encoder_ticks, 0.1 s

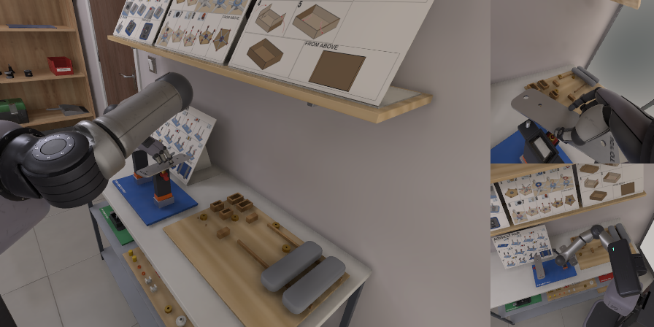R joints 108 23 58 97 87 104 13, 495 -140 207, 37 -20 -91, -45 -89 1, 25, tips 13 13 105, 13 64 105, 6 38 53, -9 36 47. Torso joints 820. Base. Camera -292 -486 655, 88 9 -47, 13 -99 5
3281,2307,2703,3154,3035,3234,2201,25,13,13,105,13,64,105,6,38,53,-9,36,47,820,0,0,2048

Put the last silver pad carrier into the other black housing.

3286,2164,2681,2941,3201,3259,2242,10,14,31,101,15,46,102,6,38,53,-9,36,47,821,0,0,2048
